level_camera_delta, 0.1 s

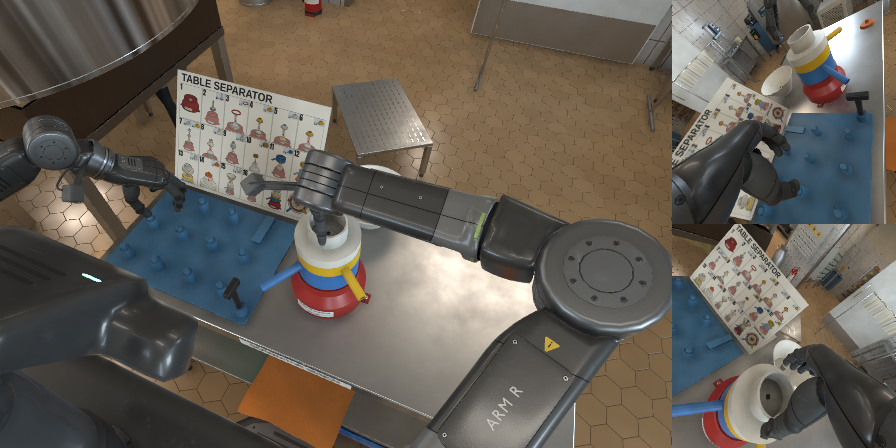R -17 557 449, 2 100 1, 4 -1 100, 90, tips 15 -6 124, 21 99 125, 4 99 125, -13 100 122, -28 100 105. L -349 616 511, 0 100 1, -92 0 -38, 42, tips 15 -18 125, 23 -75 126, 6 -75 125, -10 -40 66, -22 -39 59. Base. Camera 810, 1 79 61, 100 -1 0

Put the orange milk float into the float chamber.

R500500500500500500498t500500500i499501500m500494500r500498500l500500500 L500500500500500500500t500500499i500500500m500500500r500500500l501500499 B500500500
